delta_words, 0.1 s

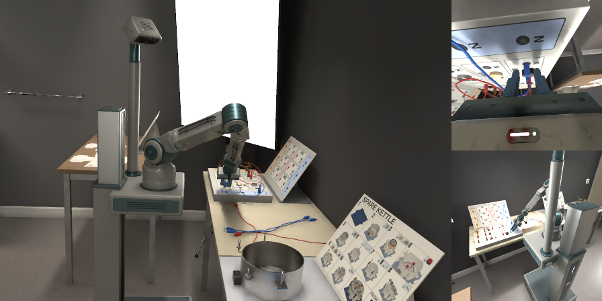R 44 610 1860, -9 72 69, -99 -1 -11, 27. Base. Camera 683, 2 23 97, 100 -7 0

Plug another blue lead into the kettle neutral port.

R right 3 up 37 near 14 tipnear 1 open 10 B500500500
